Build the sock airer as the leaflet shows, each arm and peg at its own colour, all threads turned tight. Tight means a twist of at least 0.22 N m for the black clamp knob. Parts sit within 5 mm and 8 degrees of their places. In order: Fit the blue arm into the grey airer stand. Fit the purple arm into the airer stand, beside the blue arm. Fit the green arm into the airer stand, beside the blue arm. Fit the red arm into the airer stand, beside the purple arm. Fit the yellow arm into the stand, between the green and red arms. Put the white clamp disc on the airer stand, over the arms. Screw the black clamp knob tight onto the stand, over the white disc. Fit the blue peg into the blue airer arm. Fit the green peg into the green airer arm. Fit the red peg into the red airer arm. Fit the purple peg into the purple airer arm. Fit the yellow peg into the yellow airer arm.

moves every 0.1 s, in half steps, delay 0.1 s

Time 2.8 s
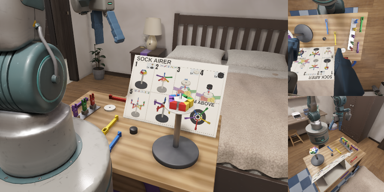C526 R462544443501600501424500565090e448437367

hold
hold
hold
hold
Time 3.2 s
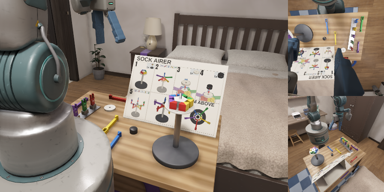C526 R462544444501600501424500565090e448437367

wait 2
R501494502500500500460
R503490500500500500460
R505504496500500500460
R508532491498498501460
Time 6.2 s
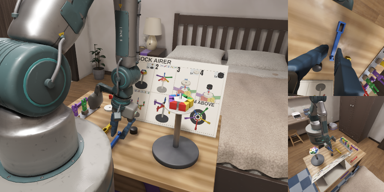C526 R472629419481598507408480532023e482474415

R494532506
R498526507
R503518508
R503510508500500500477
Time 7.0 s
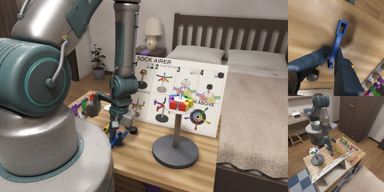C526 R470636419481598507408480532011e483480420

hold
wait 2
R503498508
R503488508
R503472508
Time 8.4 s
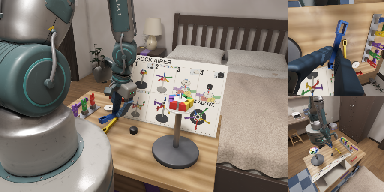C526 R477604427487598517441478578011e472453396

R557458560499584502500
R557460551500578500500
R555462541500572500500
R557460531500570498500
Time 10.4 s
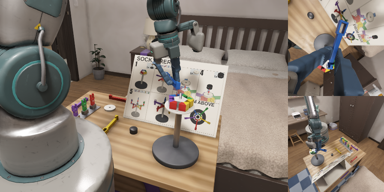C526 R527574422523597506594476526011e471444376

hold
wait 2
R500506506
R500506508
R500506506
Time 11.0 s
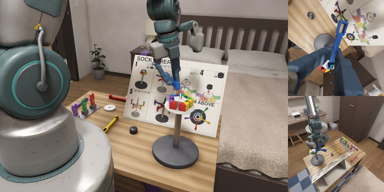C526 R527575422523597506594476526011e471444376

hold
hold
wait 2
R501506502
R501510502
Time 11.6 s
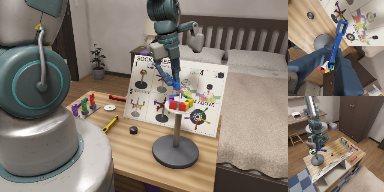C526 R527575422523597506594476526011e471444376

R500514500
R500514500500502500500
R500514500
R500514500
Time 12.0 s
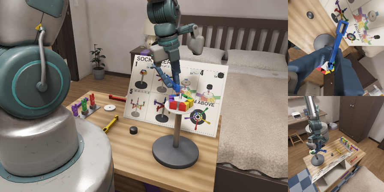C526 R527577422523597506594476525011e472444377

R500514500
R499514502
R501512504
R501510504
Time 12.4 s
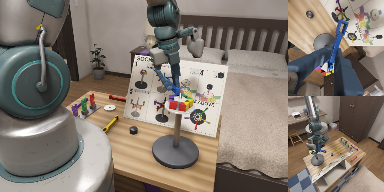C526 R527579421523597506594476525011e473445378

hold
R501506502
hold
R503506505
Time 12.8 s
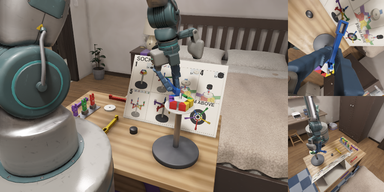C526 R528580421523597506594476525011e474445378

hold
R503506505
R501508504
R501512504
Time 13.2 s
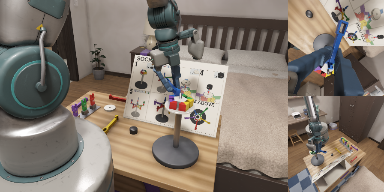C526 R528580421523597506594477525011e474446379

R501514504
R501516504
R501514504
R501516504
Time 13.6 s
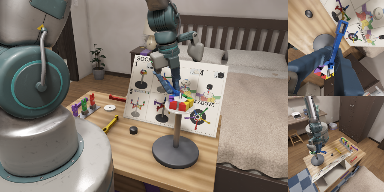C526 R528583421523597506594477525011e475447380

R501516504
R501516502
R501514502
R501514504
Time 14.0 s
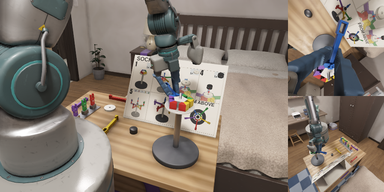C526 R528585421523597506594476525011e477447381

R501514504
hold
R499504504
hold
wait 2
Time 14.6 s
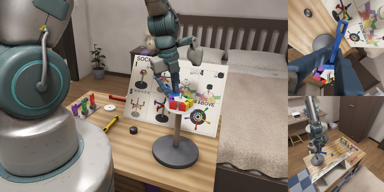C526 R528586421523597506594476525011e477448382

hold
hold
R501504504500500500512
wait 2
R501504502
R501500502
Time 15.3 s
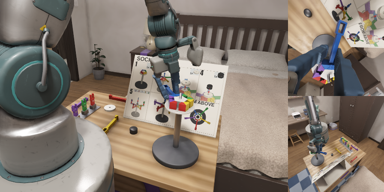C526 R528586422523597506594476525023e477448382

R501490504
R500474506
R498454508
R488442513499498502508
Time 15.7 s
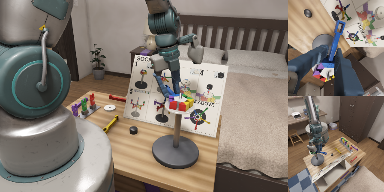C526 R528582422523597506594476525023e474446379

R468450529499492502500
R447472544498484501500
R426506562498472501500
R413528575499456502500
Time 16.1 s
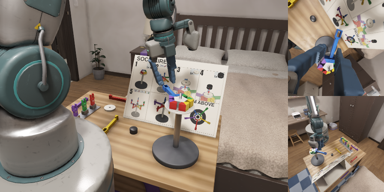C526 R520573428522597507592477532031e467443378

R402544582499438504500
R395546585497424505500
R392548588498418506500
R391546588498414506500
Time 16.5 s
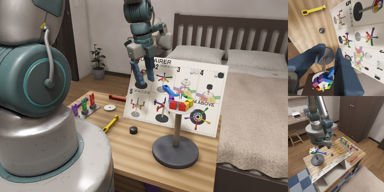C526 R500581444515598513569480569031e464447388

R391546588498414504500
R390546587498414504500
R392548587498414505500
R392548588497414505500
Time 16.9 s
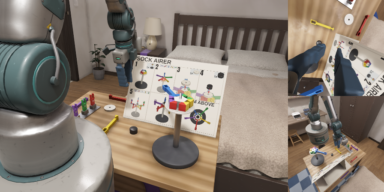C526 R478589461505599517519483597031e459454402

R392546587498414502500
R389546587498414502500
R391546586498414502500
R392548586497414501500
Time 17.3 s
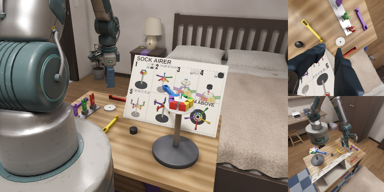C526 R456598477495599513461486591031e451465416

R393546584497414501500
R394546584498418499500
R397546584500430500500
R405550580500444500500
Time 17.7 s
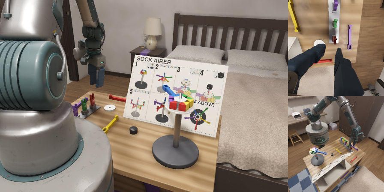C526 R435607493491599506417489555031e441480429

R423560566500460500500
R443568549500476500500
R469570530501488502500
R487562517
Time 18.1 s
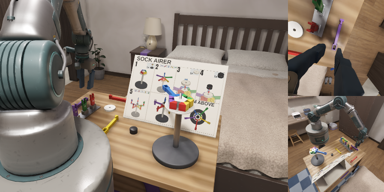C526 R421618505491600502406490532031e434495437

R499548509
R500530506
R499516504
R499508504
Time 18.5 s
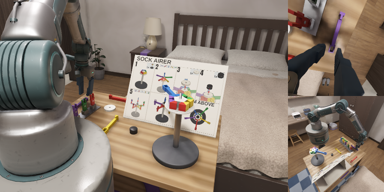C526 R420626505490599503406489531031e434500439

hold
hold
R500506506
R501514508
R501524510
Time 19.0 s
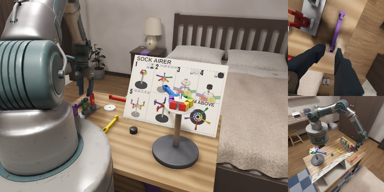C526 R420626506490599503406489531031e434501439

R502534512
R499540511
R499538509501500497500
R499532504
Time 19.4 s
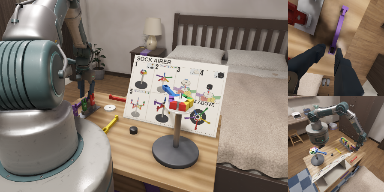C526 R420633507490599503406489531031e434506441

R499522504
R501516504500500500469
hold
hold
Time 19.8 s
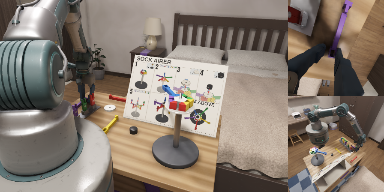C526 R420636507491600503406490531025e433508442

hold
hold
hold
R499502504
R499492504
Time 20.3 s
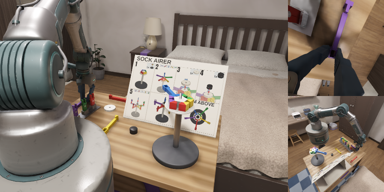C526 R420636507491600504406490531019e433508442

R499476504
R501448502
R505422496498498501500
R514404485498490501500
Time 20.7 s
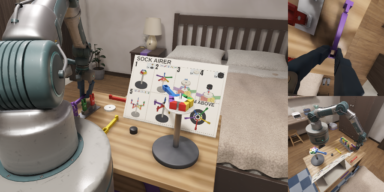C526 R421626506491599504405490531019e434499439

R525402468498482501500
R541410450498470501500
R554424430498458501500
R566442415498448500500
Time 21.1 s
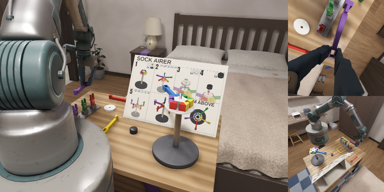C526 R428607496490599502401489512019e439481430

R573456404498442498500
R579464396496438498500
R583466392496434498500
R584466390496434499500
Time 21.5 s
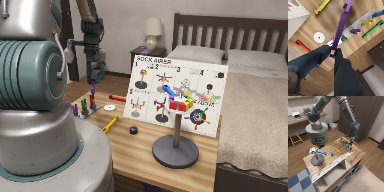C526 R444597475490599498405490470019e447466417

R585466390496434499500
R587466390496434498500
R586466390498434496500
R585466391497434498500
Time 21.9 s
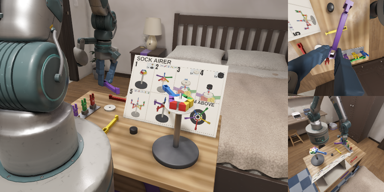C526 R461589452493600494428490431019e455454403

R585464391497434497500
R587464392497434497500
R585464392498434497500
R583466394496440497500
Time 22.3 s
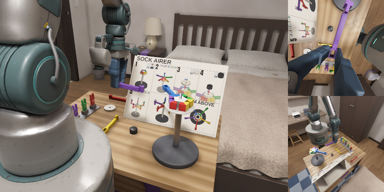C526 R478581429497600491466491406019e459445385

R578468399497450499500
R571472412498466499500
R561478427497478496500
R546492446498488496500
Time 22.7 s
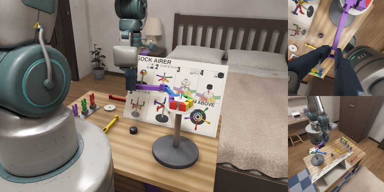C526 R492575410500600491492491401019e460440371

R533508463498494498500
R519518481
R510520495
R502514502
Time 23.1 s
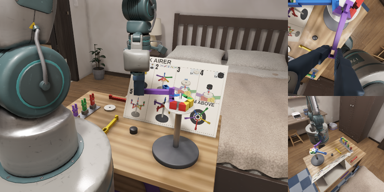C526 R496577404501600490495490401019e462440370

R500508504
hold
hold
R500504504
R502508506
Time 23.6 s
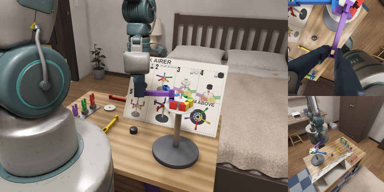C526 R496578404501600490495490401019e462440370

R502510508
R502510508
R500510506
R500510504
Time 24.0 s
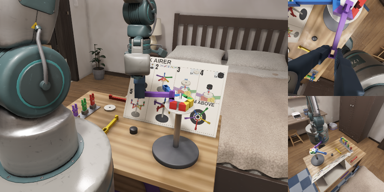C526 R496579405501600490495490401019e464441372

R500508502
R500506502
R500506502
R500504502
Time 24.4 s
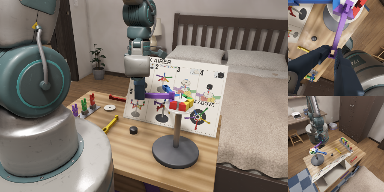C526 R496580405501600490495490401019e464441372

R500504500
R500506502
R500508504
R500510504
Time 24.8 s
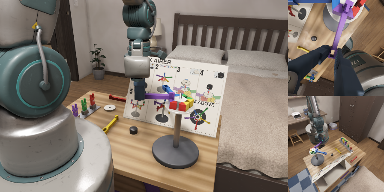C526 R496581404501600490495490401019e464441373

R502510504
R502512504
R500514504
R500514504
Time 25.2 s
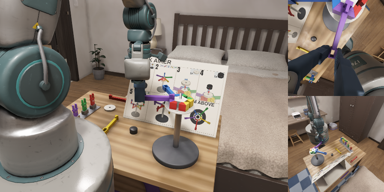C526 R496583404501600490495490401019e465442374

R500514504
R500514504
R500514504
R500514504
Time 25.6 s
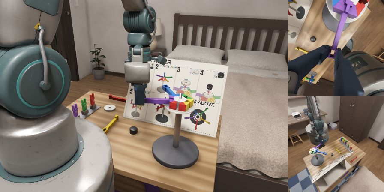C526 R496585405501600490495490401019e467443376

R502514504
hold
R498502504
R500500504
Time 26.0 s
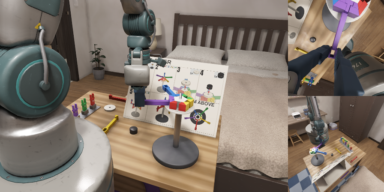C526 R496586405501600490494490401019e467443377

hold
hold
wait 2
R500504504500500500512
hold
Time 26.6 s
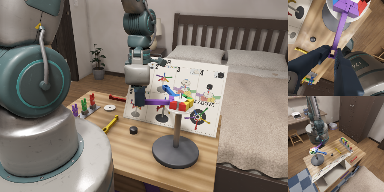C526 R496586405501600490494490401019e467443377

hold
hold
R500500502
R500490500
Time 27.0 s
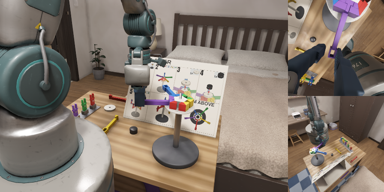C526 R496586405501600490494490401031e467443377

R500478500
R496458502
R490446509500498500492
R471450516498494500500
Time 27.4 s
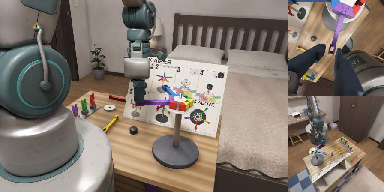C526 R496578404501600491495491401031e462440370

R447470525498490500500
R421504535496480500500
R403534544496468500500
R391552548496456502500
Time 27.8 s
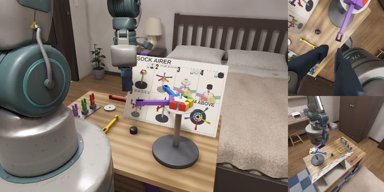C526 R481577410504599489508488401023e456439371

R385556551496450502500
R382558551496446501500
R379558553496444501500
R380558554495444502500
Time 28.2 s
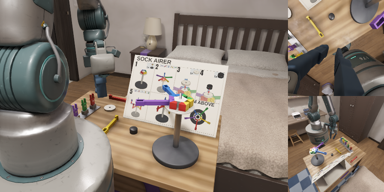C526 R457588420509599487543484411023e448444387

R381560553496444503500
R380560553497446501500
R379558554497446500500
R379558555497446500500
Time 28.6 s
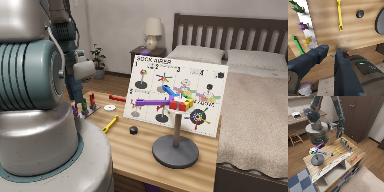C526 R433599430515598488573481434023e432453401

R381560556497446500500
R382560555499456498500
R387560552500466500500
R406566544500480500500
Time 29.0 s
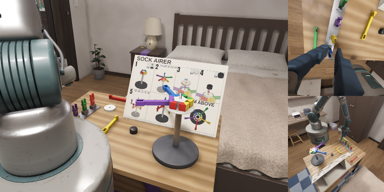C526 R409610441520598491589478460023e414465411

R430574534
R457574522501498502500
R479566513
R494548507
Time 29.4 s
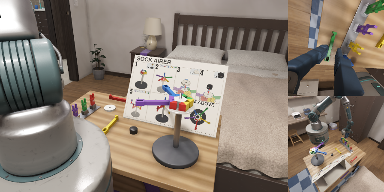C526 R399623445521598492591478464023e405477418

R500534504
R500518504
hold
hold
